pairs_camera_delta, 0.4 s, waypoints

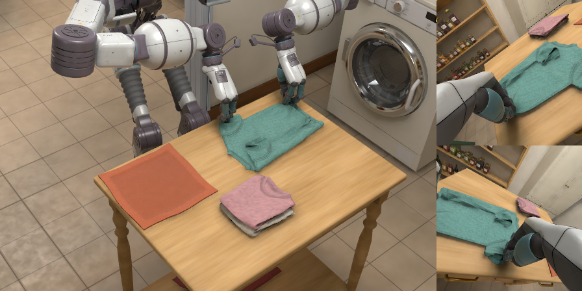R 18 -97 1968, -5 73 68, 34 65 -68, 0, tips 24 56 153, 31 67 155, 8 60 154. L 229 -155 2052, -5 73 68, -55 -59 59, 0, tips 21 -52 154, 31 -61 154, 7 -64 154. Base. Camera 2073, 3 -75 -66

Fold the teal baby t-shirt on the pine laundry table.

R: position x=+13 y=-8 z=-29 rotation rx=+3.3 ry=-3.9 rz=-1.6 thumb thumb_x=+3 thumb_y=+37 thumb_z=-19 index index_x=-3 index_y=-27 index_z=-13 middle middle_x=-1 middle_y=-12 middle_z=-7 | L: position x=+6 y=-4 z=-12 rotation rx=+3.0 ry=-1.1 rz=+1.4 thumb thumb_x=+6 thumb_y=-39 thumb_z=-19 index index_x=-3 index_y=+24 index_z=-13 middle middle_x=+0 middle_y=+13 middle_z=-7
